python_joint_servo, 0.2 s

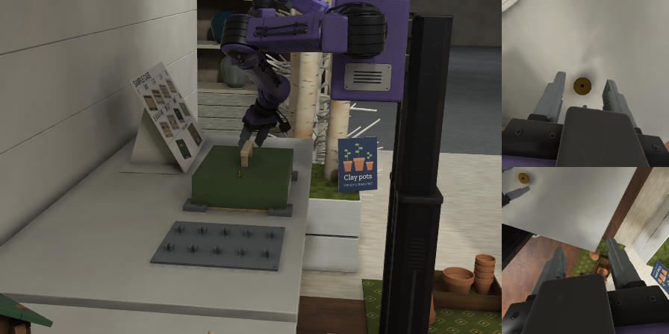R joints 142 103 62 126 -19 -153 62, 339 -421 319, 0 0 -100, 50 -86 0, 57. L joints 88 -15 60 92 -111 -60 97, 350 -214 52, 34 -36 -87, -73 -69 0, 53. Torso joints 833. Base. Camera 174 1701 533, 9 -96 -28, -100 -10 2
right.servo_j([2.481, 1.794, 1.089, 2.207, -0.338, -2.679, 1.087])
right.gripper.move(0.057)
left.servo_j([1.536, -0.261, 1.050, 1.603, -1.940, -1.039, 1.690])
left.gripper.move(0.053)
torso.move(0.833)
base.move(0.000, 0.000, 0.000)

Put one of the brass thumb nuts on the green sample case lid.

left.servo_j([1.521, -0.260, 1.051, 1.598, -1.965, -1.044, 1.701])
